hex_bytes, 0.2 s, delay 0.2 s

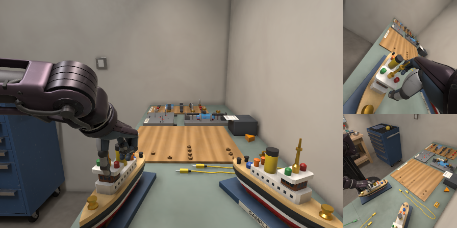R -118 208 385, 0 100 6, 33 -5 94, 51, tips 12 7 105, 20 71 105, 5 71 105, -9 35 53, -18 32 48. Base. Camera 357, 0 26 97, 100 1 0

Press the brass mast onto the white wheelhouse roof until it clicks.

7FF80A72E7FB7F58CF5BA8008008008008008008008008008027F980C800800800800800800
